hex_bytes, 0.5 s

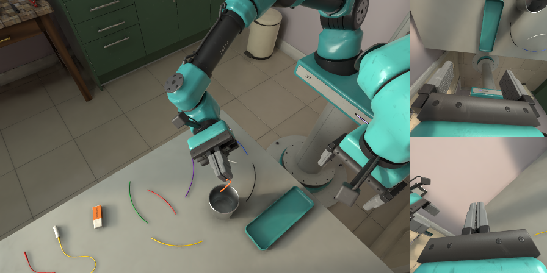R 39 460 231, 26 -6 -96, -84 47 -26, 1. L 272 427 203, 0 100 0, -55 0 84, 94. Camera 1514, 0 82 57, 100 -1 0

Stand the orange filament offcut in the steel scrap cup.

7C48147D9865927877FFF800801800800800800000
